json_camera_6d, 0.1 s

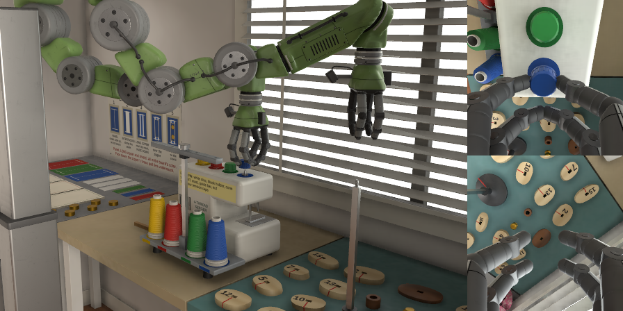R 293 -55 1235, -1 98 22, -3 -22 98, 30, tips 19 -23 147, 18 23 146, -18 23 146, -18 -23 146. L 43 15 1441, 0 97 22, 73 -15 66, 23, tips 19 17 146, 18 -22 146, -18 -6 142, -18 3 141. Base. Camera 606, 1 -98 -22
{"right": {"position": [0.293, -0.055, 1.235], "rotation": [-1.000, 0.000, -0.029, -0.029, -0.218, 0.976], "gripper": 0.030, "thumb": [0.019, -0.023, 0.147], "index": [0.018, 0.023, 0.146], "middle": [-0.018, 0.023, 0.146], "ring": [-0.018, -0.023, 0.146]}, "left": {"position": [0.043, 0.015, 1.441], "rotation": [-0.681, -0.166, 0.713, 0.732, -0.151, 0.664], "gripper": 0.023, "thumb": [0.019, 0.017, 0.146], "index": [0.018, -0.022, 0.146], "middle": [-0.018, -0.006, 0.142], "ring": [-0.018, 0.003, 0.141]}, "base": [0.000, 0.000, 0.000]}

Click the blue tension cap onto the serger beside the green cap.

{"right": {"position": [0.293, -0.054, 1.235], "rotation": [-1.000, -0.001, -0.030, -0.029, -0.217, 0.976], "gripper": 0.030, "thumb": [0.019, -0.023, 0.147], "index": [0.018, 0.023, 0.146], "middle": [-0.018, 0.022, 0.146], "ring": [-0.018, -0.023, 0.146]}, "left": {"position": [0.044, 0.024, 1.443], "rotation": [-0.681, -0.167, 0.713, 0.732, -0.150, 0.664], "gripper": 0.008, "thumb": [0.019, -0.027, 0.113], "index": [0.018, 0.038, 0.094], "middle": [-0.018, 0.038, 0.100], "ring": [-0.018, -0.038, 0.099]}, "base": [0.000, 0.000, 0.000]}
